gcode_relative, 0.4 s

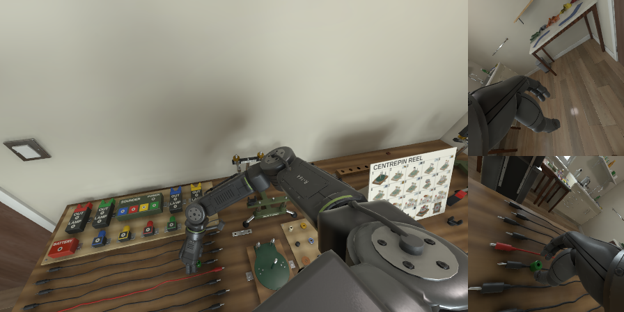R 355 -28 859, 0 0 -100, -68 73 0, 29, tips 13 18 104, 20 60 105, 6 60 105, -8 34 56, -18 33 50. L 469 686 1109, -1 0 -100, 8 -100 0, 44, tips 12 -11 105, 20 -67 105, 6 -68 105, -8 -34 55, -18 -33 50. Base. Head -30 43. Camera 125 -40 1541, 63 -37 -68, -51 -86 0

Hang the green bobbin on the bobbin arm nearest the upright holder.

T1 G91 G1 X-0.5 Y0.6 Z-11.8 A-0.1 B0.2 C0.0 S30.2
T2 G91 G1 X0.0 Y0.0 Z0.0 A0.0 B0.0 C0.0 S44.4
